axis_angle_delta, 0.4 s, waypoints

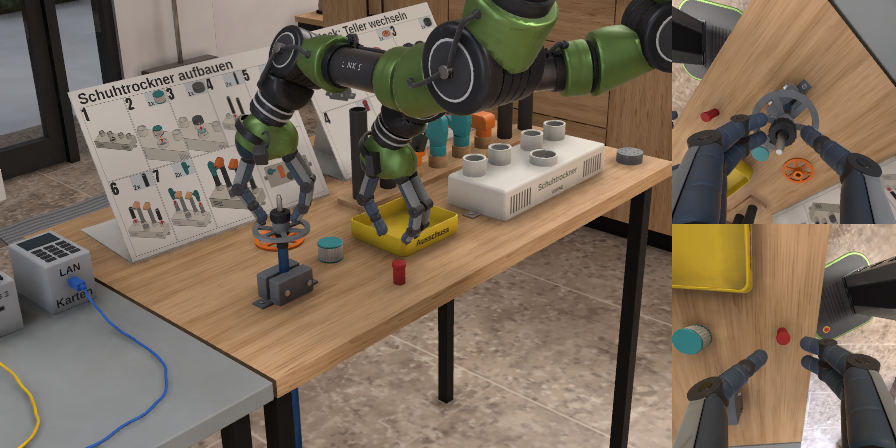R 389 -152 92, -8 0 -100, -92 38 8, 36, tips 0 -27 146, 12 26 147, -12 26 147. L 549 -83 137, -9 0 -100, 99 14 -9, 36, tips 0 27 145, 12 -26 146, -12 -26 147. Base. Camera 90 1125 685, 27 -87 -41, -96 -27 -5

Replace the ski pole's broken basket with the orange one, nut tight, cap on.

right position: 0.0 0.0 0.0; rotation: 0.96 0.09 -0.28 0.2; gripper: 3.6; thumb: 0.0 0.0 0.0; index: 0.0 0.0 0.0; middle: 0.0 0.0 0.0
left position: 0.0 0.0 0.0; rotation: -0.08 -0.16 -0.98 2.4; gripper: 3.4; thumb: 0.0 -0.2 0.0; index: 0.0 0.2 0.0; middle: 0.0 0.2 0.0
base: 0.0 0.0 0.1
